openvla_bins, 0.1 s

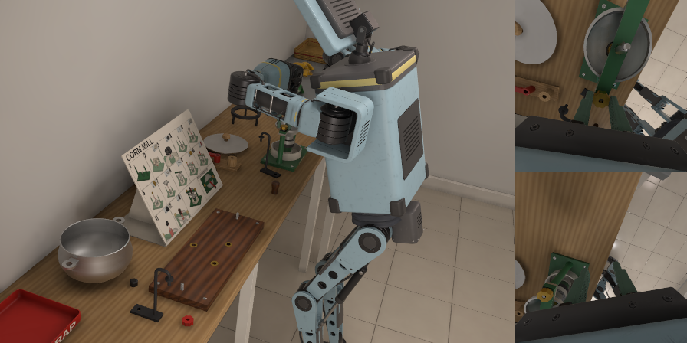R 279 -271 2366, -10 88 47, 97 -1 23, 42. L 101 -176 2165, -9 88 47, 97 19 -16, 29. Base. Camera 1020, 10 -88 -47

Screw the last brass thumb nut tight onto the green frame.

128 128 128 128 128 128 98 128 128 128 128 131 131 0 128 128 128
